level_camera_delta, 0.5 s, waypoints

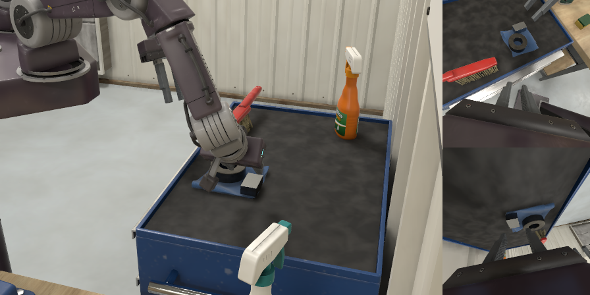R 50 542 977, 22 67 71, -95 0 30, 49. L -113 494 1237, 23 91 -36, -84 0 -54, 25. Camera 626, 0 46 89, 100 0 0

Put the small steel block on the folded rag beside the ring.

R465407505500500500500 L500500500500500500500
